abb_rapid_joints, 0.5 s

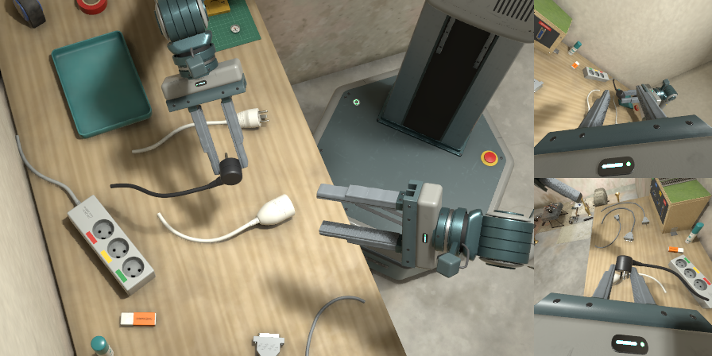R joints 21 46 2 126 -103 89 9, 557 -290 190, 47 55 -69, 56 -79 -26, 35. L joints 43 6 -22 108 -107 78 42, 610 -101 299, 15 -95 -28, -37 -32 87, 62. Torso joints 716. Camera 1057 -44 1396, -38 -13 -91, -42 91 4
T_ROB_R: MoveAbsJ [21.4,45.6,2.2,126.2,-103.2,89.1,9.5], vmax, fine, tool0;
T_ROB_R: g_MoveTo 35.4;
T_ROB_L: MoveAbsJ [43.0,6.4,-21.8,108.4,-106.8,77.6,41.6], vmax, fine, tool0;
T_ROB_L: g_MoveTo 61.8;
Set_torso [716.2];

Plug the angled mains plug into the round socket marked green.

T_ROB_R: MoveAbsJ [25.0,37.6,5.9,114.9,-92.2,83.1,-0.7], vmax, fine, tool0;
T_ROB_R: g_MoveTo 0.0;
T_ROB_L: MoveAbsJ [43.2,0.3,-26.6,102.4,-112.9,73.4,39.5], vmax, fine, tool0;
